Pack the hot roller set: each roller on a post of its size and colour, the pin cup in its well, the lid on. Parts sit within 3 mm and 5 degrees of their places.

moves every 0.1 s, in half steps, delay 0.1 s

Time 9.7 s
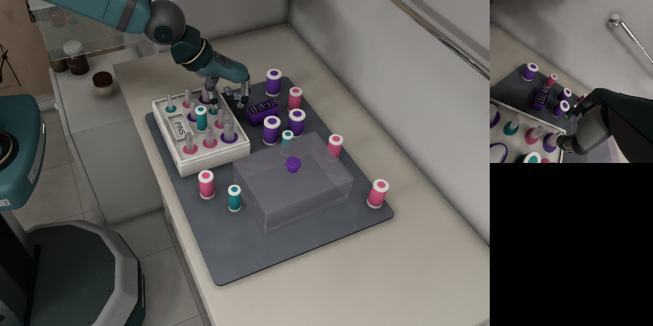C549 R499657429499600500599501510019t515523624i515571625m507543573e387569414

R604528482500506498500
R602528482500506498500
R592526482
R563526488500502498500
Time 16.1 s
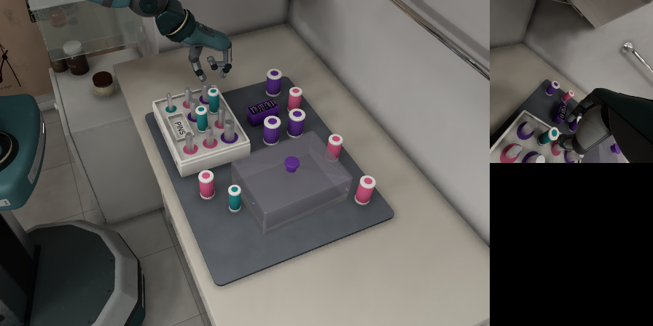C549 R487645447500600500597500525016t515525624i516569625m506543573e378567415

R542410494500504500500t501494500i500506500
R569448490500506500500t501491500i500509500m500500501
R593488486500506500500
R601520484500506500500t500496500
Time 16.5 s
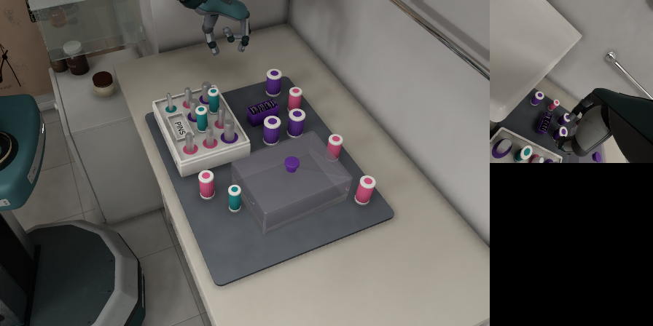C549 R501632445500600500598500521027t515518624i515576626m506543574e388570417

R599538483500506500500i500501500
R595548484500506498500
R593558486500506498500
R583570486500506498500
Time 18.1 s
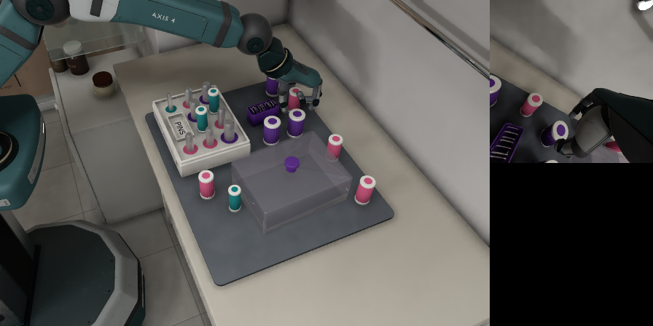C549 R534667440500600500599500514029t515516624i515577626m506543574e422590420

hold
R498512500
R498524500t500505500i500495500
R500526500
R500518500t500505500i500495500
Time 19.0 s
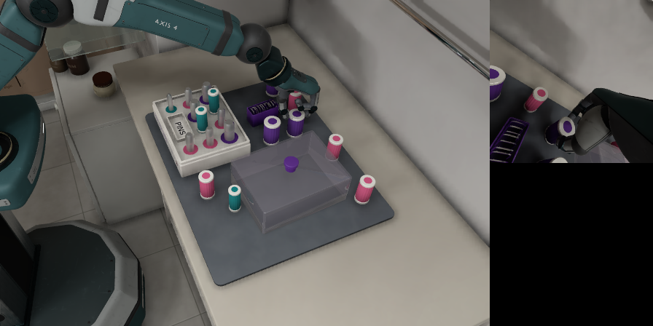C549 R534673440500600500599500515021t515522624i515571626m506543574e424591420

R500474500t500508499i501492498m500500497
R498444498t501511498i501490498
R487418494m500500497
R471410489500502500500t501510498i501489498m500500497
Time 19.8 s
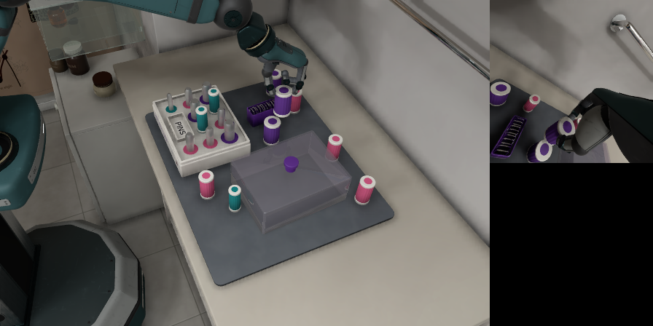C549 R520650435500600500599500512019t516523624i515570625m506543568e403576416

R403484464500504500500m500500497
R412484464500504502500
R434488474500504502500
R460494483m500501498
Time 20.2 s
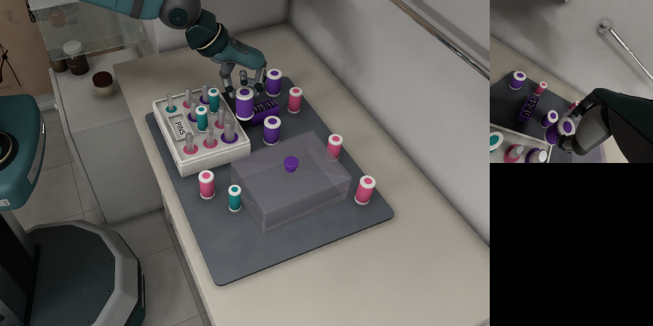C549 R500646427501600500600499509019t515523624i515570625m506543565e385569413

R482498491
R493498495500500502500
hold
R498500498500500502500
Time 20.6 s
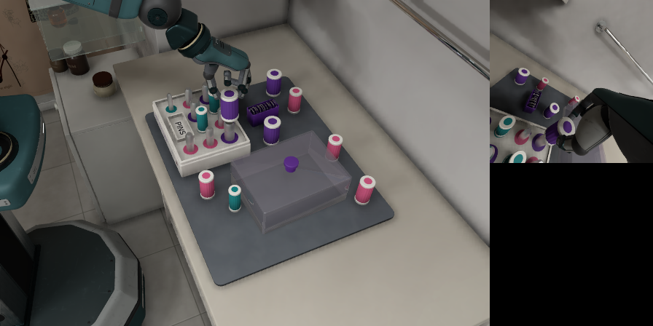C549 R496646426500600500600500508019t515523624i515570625m506544563e383568413

hold
hold
hold
R500518500
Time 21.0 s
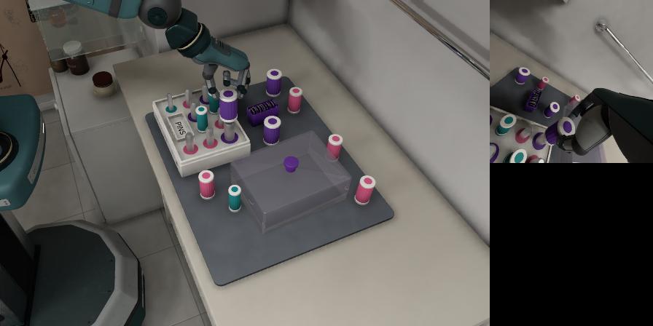C549 R496646426500600500600500508019t515523624i515570625m506544563e383568413

R500538500
R500552500
R500558498
R500550498
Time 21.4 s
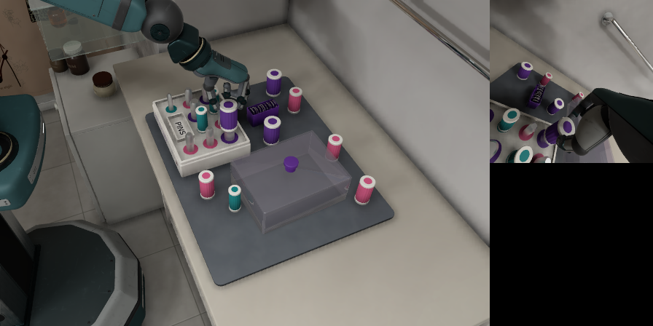C549 R495656426500600500600500508019t515523624i515570625m506544563e386569413

R500538500t500508499i501492499m500501500
R498522500t500503500i500497500m500501500
Rt500499500i500501500m500499500
R500500500t500497500i500503500m500499500
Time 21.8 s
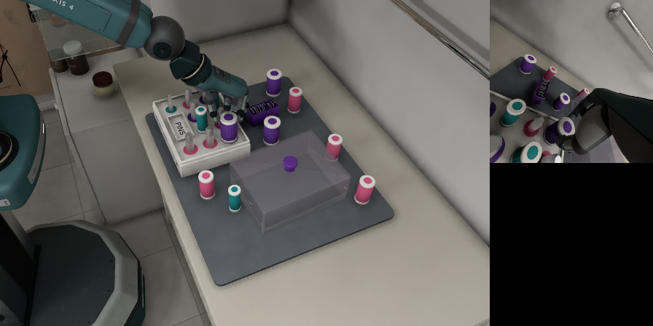C549 R495662426500600500600500508021t515522624i515571626m506545563e388570413

Rt500496500i500504500
hold
Rm500500504
R502496500m500500506
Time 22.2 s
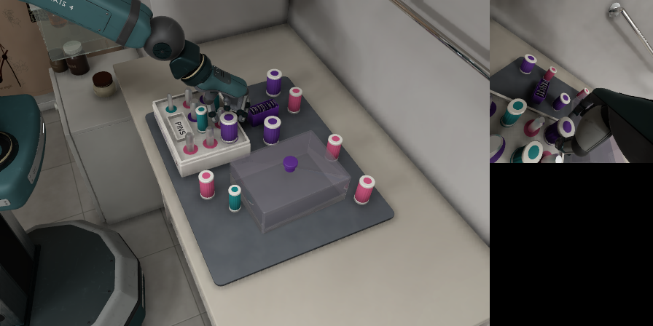C549 R495662426500600500600500508026t515519624i515575626m506544563e388570414

R504478501m500499507
R511462502502502500500t500498500i500502500m500500506
R535468512508508500500m500500505
R563484520512514500500
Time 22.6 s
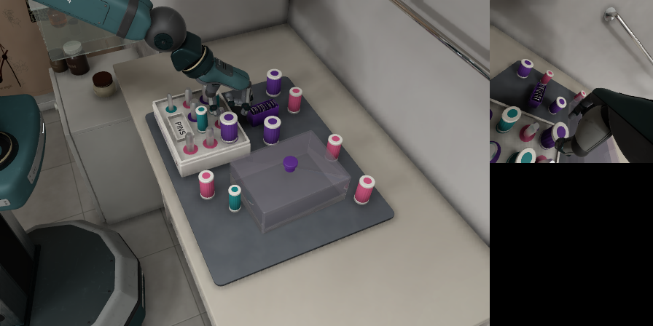C549 R498656426500600501600500506027t515517624i515576626m506543571e388570413

R580506523514516499500m500500502
R580522523516518499500
R567538521514516499500m500500501
R550548517510512498500
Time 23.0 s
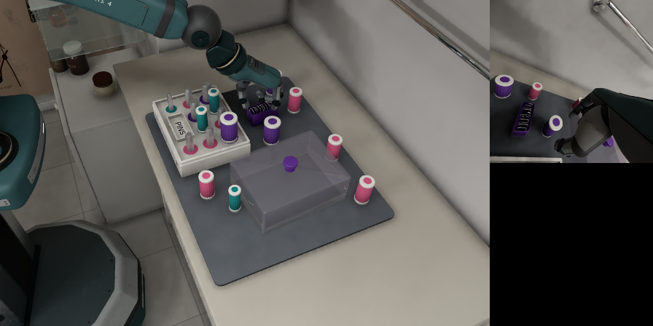C549 R516660432500599513600501492029t515517624i515577626m506543574e404577416

R526540509506506497500
R509526504
R500514502
R500508500
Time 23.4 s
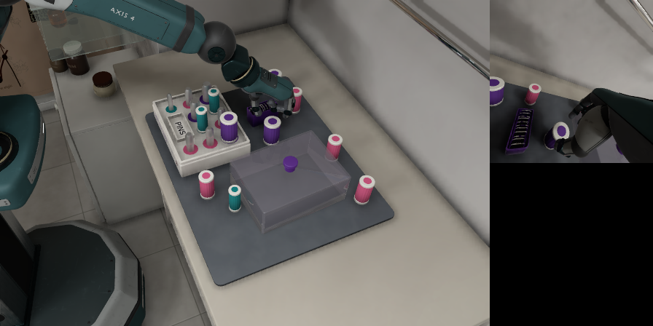C549 R519666434502599516599500490029t515517624i515577626m506543574e409579416

hold
R500502500
hold
hold
hold
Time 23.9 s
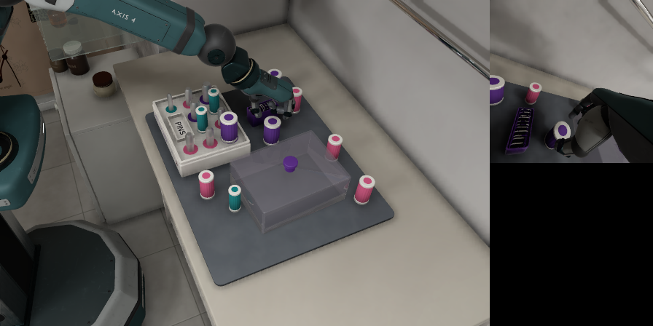C549 R519667434502599516599500490029t515517624i515577626m506543574e409579416

R500514500
R502526500t500505500i500493500
R502526500
R500518500t500505500i500493500
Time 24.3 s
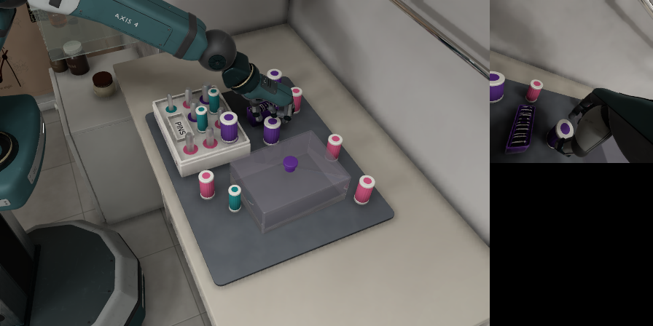C549 R520671434502599516599500490023t515520625i515572626m506543574e411581417

R500510500t500505500i500492499
R500506500i500497499
Rt500503499i501494499
R500500500t500507498i501491498m500500497
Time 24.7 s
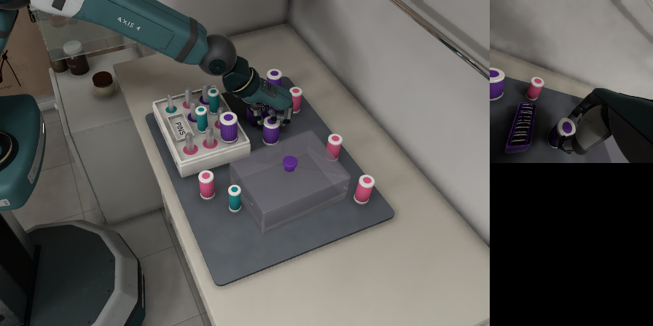C549 R520673434502599516599500490020t515521625i515570626m506543574e412581417

R500478500t501511497i502487497
R496450501t501511498m500500497
R488424502t501512498m500500497
R478412504t501511498m500500497
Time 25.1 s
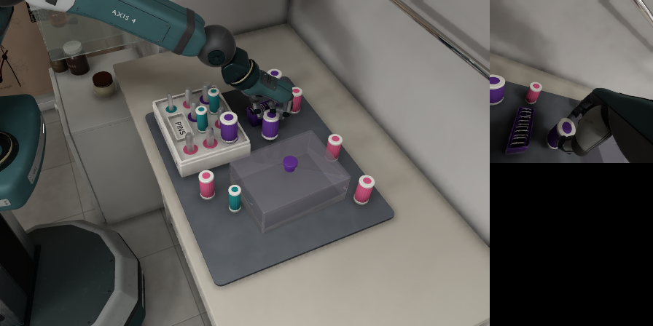C549 R519663434502599516599500490020t515521624i516568625m506544571e407578416

R465410507500498502500m500500497
R451416510
R439426512500496500500m500500497
R427438514500494500500
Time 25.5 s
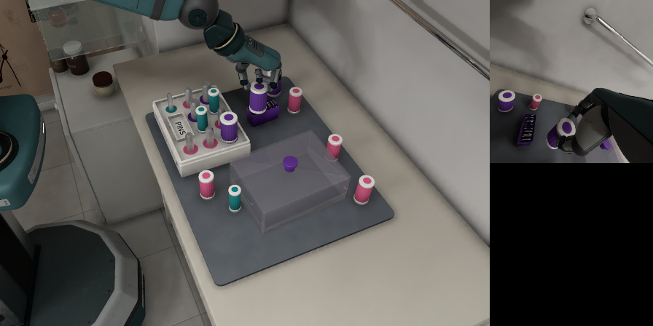C549 R508645436501599516600500492020t515521624i516568625m507544567e393572415

R416452516500494500500
R410464520500494502500m500500497
R408476520500492502500
R410492520500492502500
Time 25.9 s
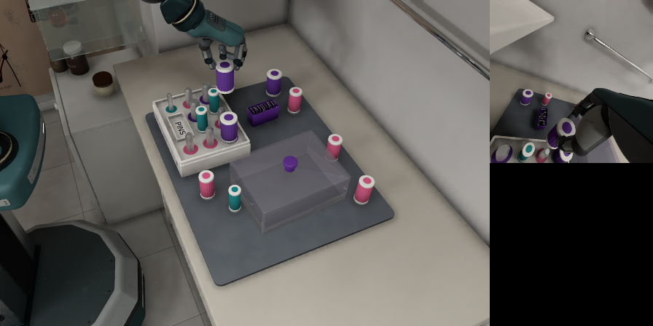C549 R491637439501599516600500496020t515521624i516568625m507544564e379568414

R422522517500492502500m500501499
R441546513
R467546510500496502500
R487530505
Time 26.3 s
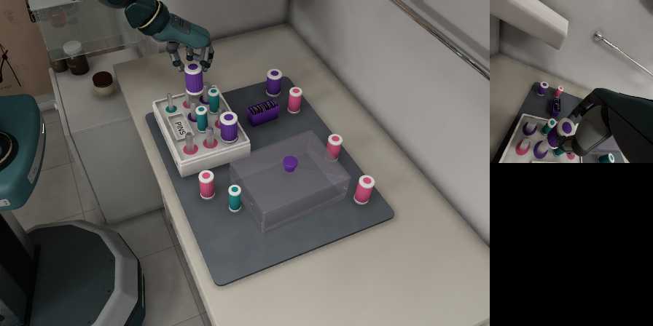C549 R476643442500599516600500501020t515521624i516568625m507544563e365566412

R496518503
R500508502
R500504500
hold
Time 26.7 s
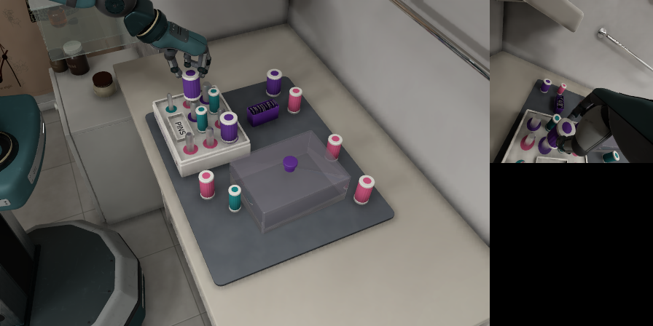C549 R475646442500599516600500501020t515521624i516568625m507545563e365566412

hold
hold
R504518501
R506538501
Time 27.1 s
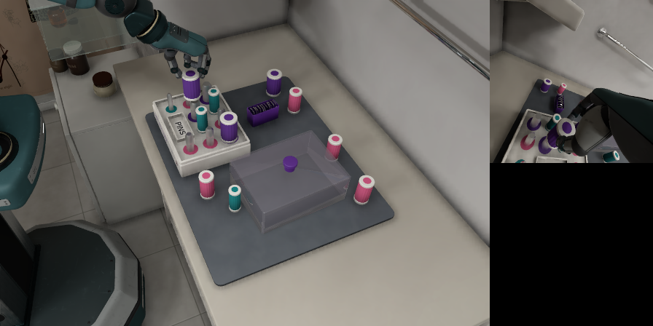C549 R475646442500599516600500501020t515521624i516568625m507545563e365566412

R504552499
R500556498
R500548498
R500536500t501509499i500492499
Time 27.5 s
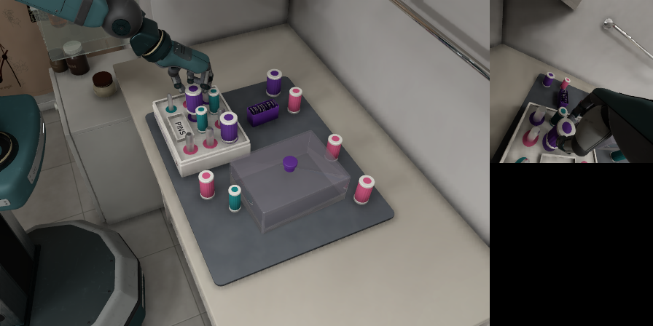C549 R476658442499599516600500501020t515521624i516568625m507545563e370566413

R500520500t500503500i500497500
R500510500t500499500i500501500
Rt500497500i501503500
Rt500496500i501504500
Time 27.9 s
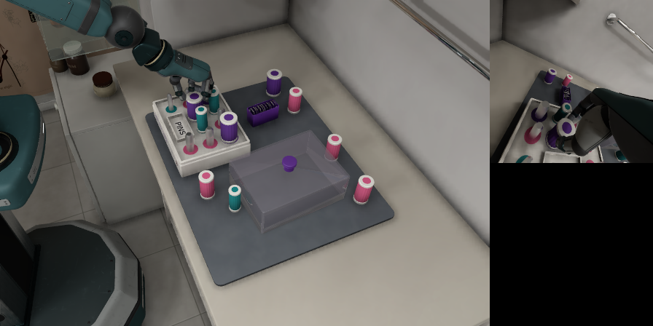C549 R476662442499599516600500501022t515520624i515570626m507545563e373567414

hold
Ri500503500m500500501
Rt500501500i499503500m500499505
R502494500m500500506
R507474497500502500500i500501499m500500506
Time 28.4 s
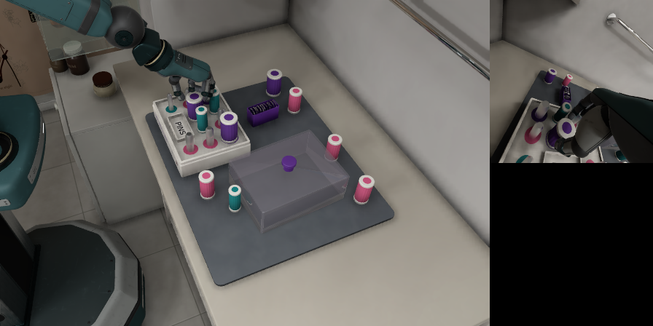C549 R476662442499599516600500501027t515517624i515575626m507544566e373567414

R523462491502504500500t500502500i500499499m500500506
R554478483502510500500m500499505
R585500475504514499500i500499500
R599510473504514499500m500500502
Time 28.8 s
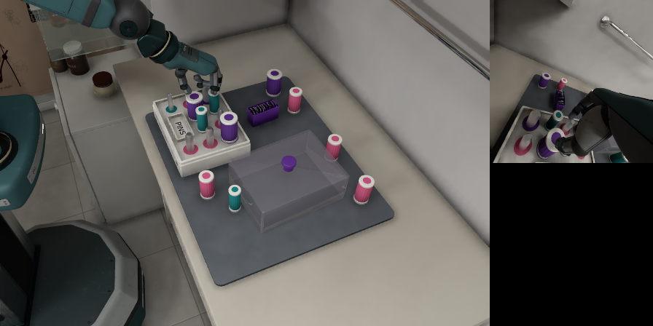C549 R485657440500599517600500496025t515519624i515574625m507543573e380568414

R598510469504514499500
R598510469504514499500
R598512469504514497500
R598512469504514497500
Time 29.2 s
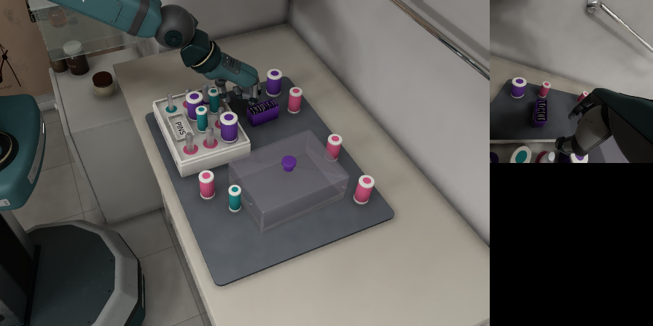C549 R506659434502598520599501485024t515520624i515574625m507543574e398573415

R597512467504512497500
R598512469504512497500
R598510469504512497500
R598510469504512497500
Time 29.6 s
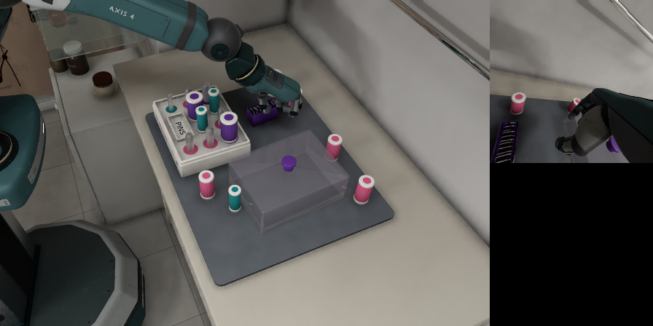C549 R528661428504597523597501476024t515520624i515574625m507543574e416584414

R596512469503510495500
R592512472503510495500
R582512474504508497500
R553516481502506498500
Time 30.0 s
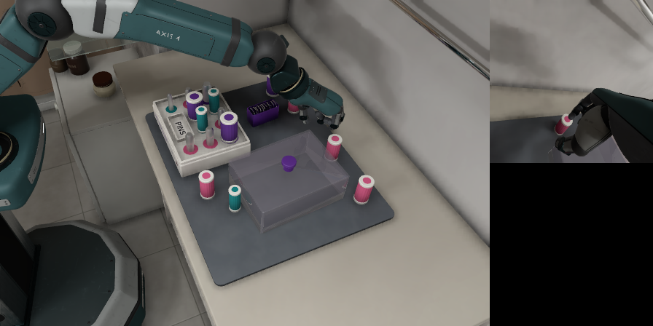C549 R549664422507597525595501469024t515520624i515574625m507543574e431599413

R525518491
R509512496
hold
R502502500
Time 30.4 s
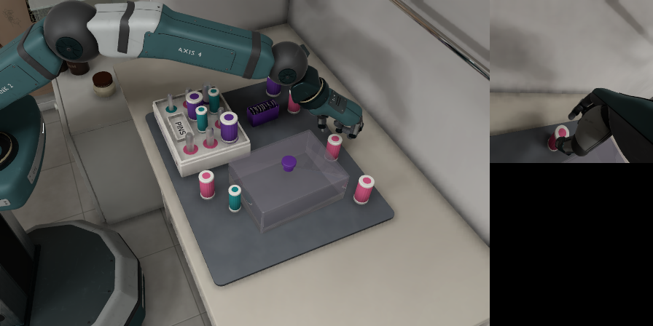C549 R554667420508596525594500467024t515520624i515574625m507543574e434603412

hold
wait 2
R500502500
R496514503
R494526503502502500500t500505500i500496500
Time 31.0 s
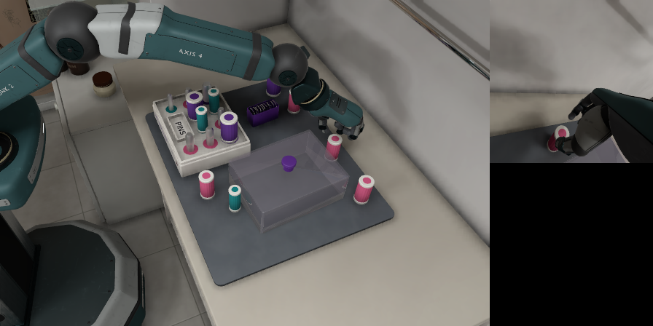C549 R554668420509596525594500467024t515520624i515574625m507543574e434603412

R496524503
R498518500500500500500t500505500i500496500
R500512500t500504500i500496500
R500506500t500504500i500496500
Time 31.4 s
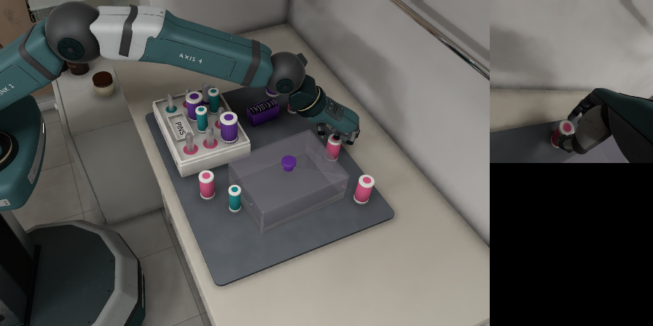C549 R554672420509596526594500467018t515524624i515570625m507543574e434603412

Rt499500500i500496500
R500496500t500503499i500497499
R500474500t501507498i501494498m500500497
R498446498t501510498i501493498
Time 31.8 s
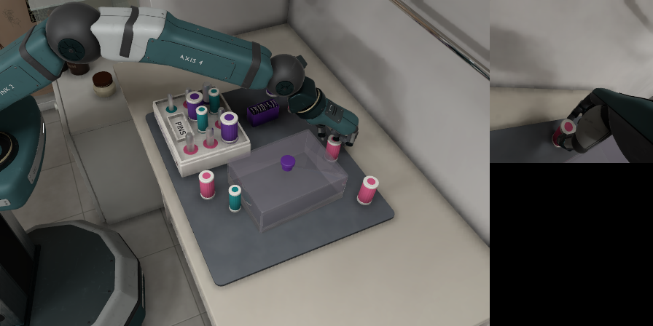C549 R554673420509596526594500467016t515525625i515568625m507543574e434603412

R494420499m500500497
R485408499t501509498i501492498m500500497
R461414497i501491498m500500497
R432432497t501509498m500500497
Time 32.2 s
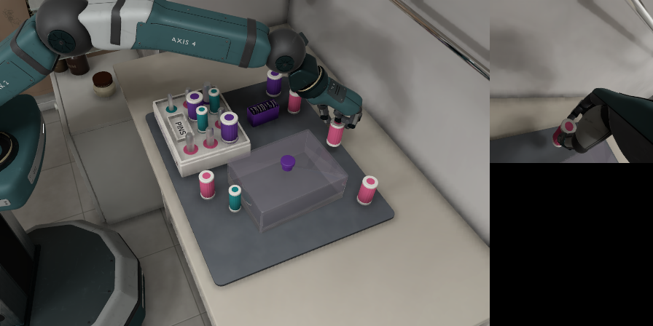C549 R552657420509596526594500467014t515527624i516568625m507544570e431598412

R411456495m500500497
R401480495m500500497
R399492495m500500497
R397494496500502502500
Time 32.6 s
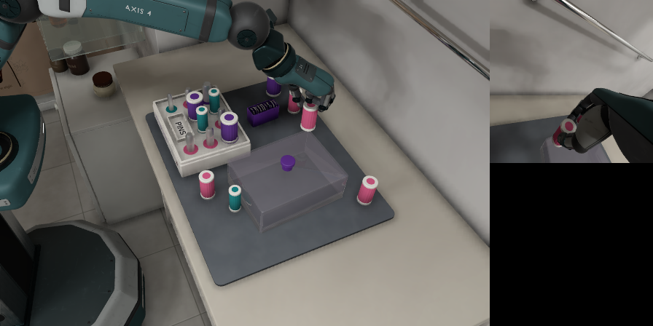C549 R531647419510596526594499466014t516527624i516568625m507544566e409579412

R397494494m500501498
R397494494
R397496494
R397496494
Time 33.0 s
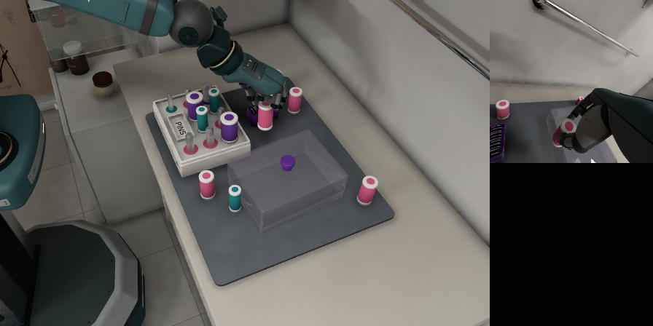C549 R509645418510596526594499465014t516527624i516568625m507545564e388570411

R397494494500502502500
R397494496
R401494495
R411496495
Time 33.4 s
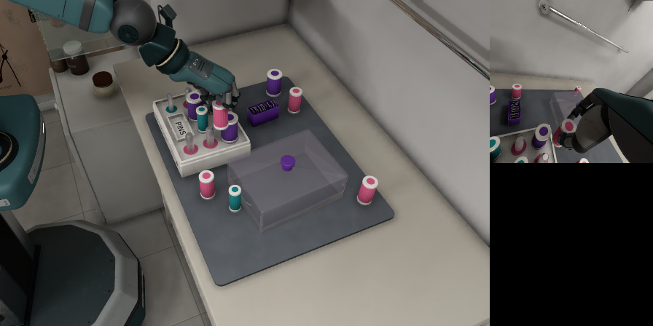C549 R489644417511596526593499464014t516527624i516567625m507545564e371567412

R440506495500500502500
R471516498
R492514500500500502500
R496506501
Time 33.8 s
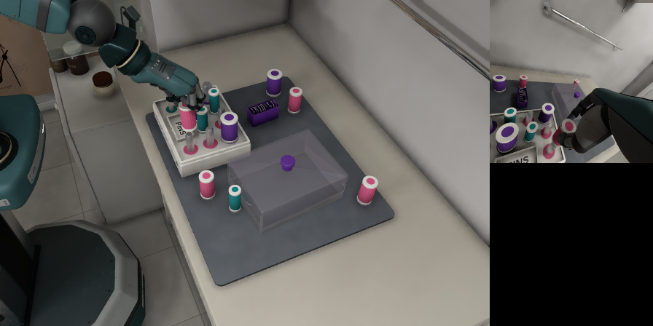C549 R475646416510596525593500464014t516527624i516567625m507545564e358566412

R498502500
R500502498
hold
R500500500
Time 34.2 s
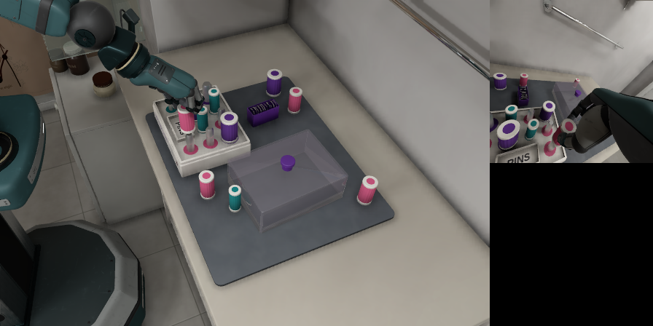C549 R474647416510596525593500464014t516527624i516567625m507545564e358566412

hold
hold
R500518502
R501538504
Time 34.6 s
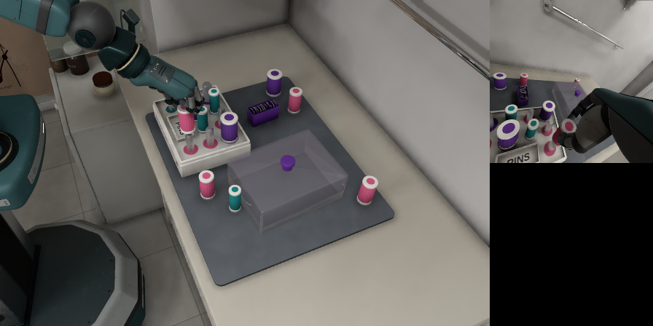C549 R474647416510596525593500464014t516527624i516567625m507545564e358566412

R503554504
R502558502
R500552500
R500538500t501507499i501493499m500500499
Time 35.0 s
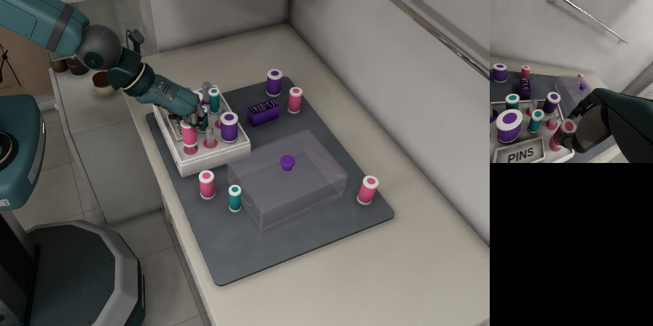C549 R475659417510596526593500464014t516527624i516567625m507545564e364566412

R500522500t500502500i500498500
R500508500t500499500i500501500m500500501
Rt500497500i500503500m500500501
hold
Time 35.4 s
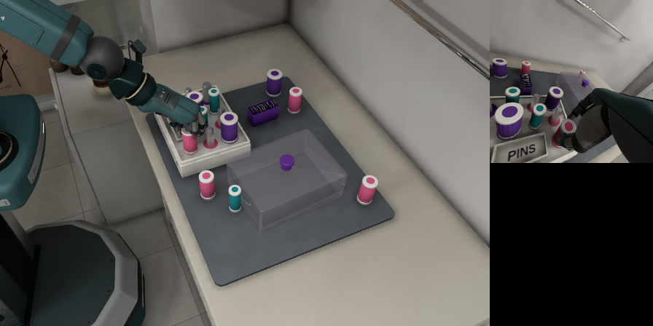C549 R475663417510596526593500464016t515526625i515569625m507545564e367566412

hold
R500500500t500498500m500499502
Rm500499505
R500496500m500500506
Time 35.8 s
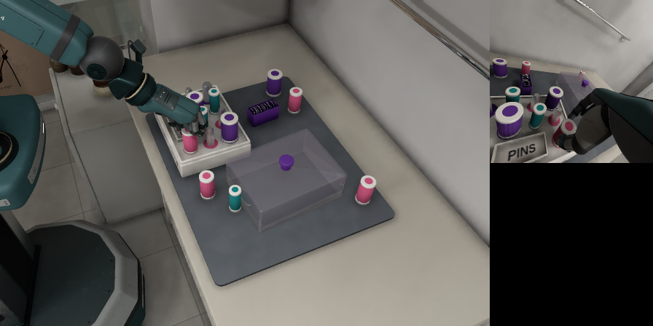C549 R475663417510596526593500464019t515523624i516571625m507544566e367566412

R500478500i500501500m500500506
R501462494t500497500i500503500m500500505
R511468471500506500500
R522488447500514500500m500500502
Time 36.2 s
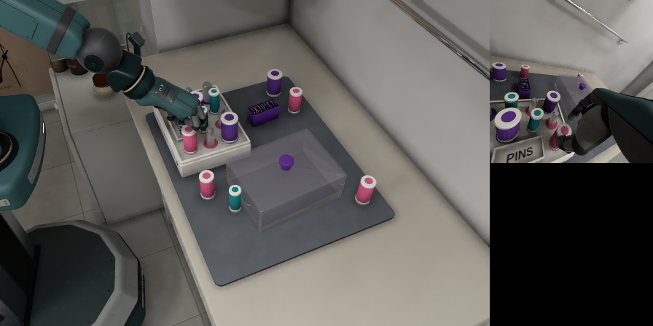C549 R475657415510596525593500463022t515521624i516573625m507544572e364566412

R529512431500516500500
R528530425500516500500
R527536428500516500500
R522534437500514500500
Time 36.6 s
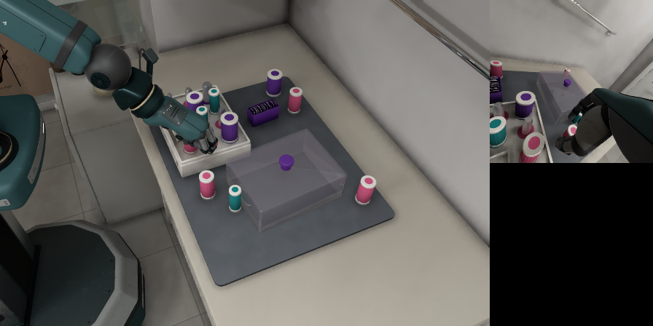C549 R482662400513596524587501451024t515520624i516574625m507544574e374567410

R514528457
R504522479
R500512492500502498500
R499506496
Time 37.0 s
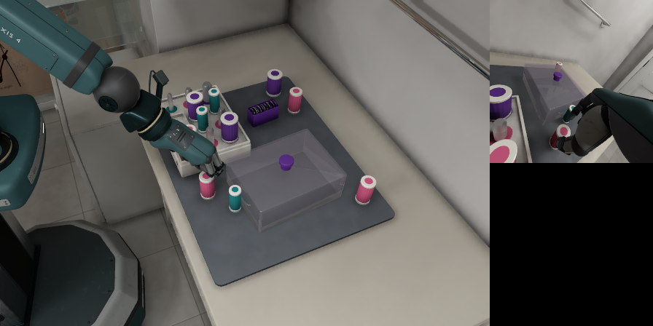C549 R484667394514596523585500447024t515520624i516574625m507544574e379568409

R499504496500500500500
hold
hold
hold
R502512500
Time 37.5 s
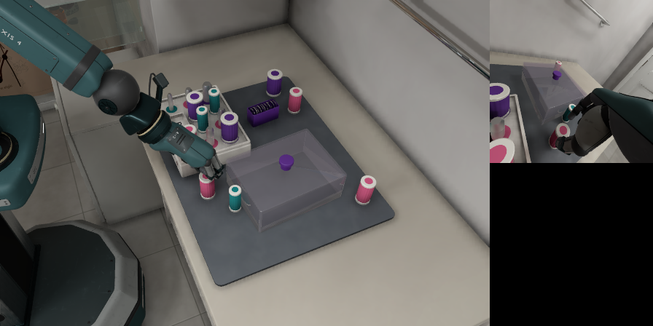C549 R484667394514596523585500447024t515520624i516574625m507544574e379568408

R504526499t500506500i500496500
R502526500
R500518500i500496500
R498512500t500505500i500496500
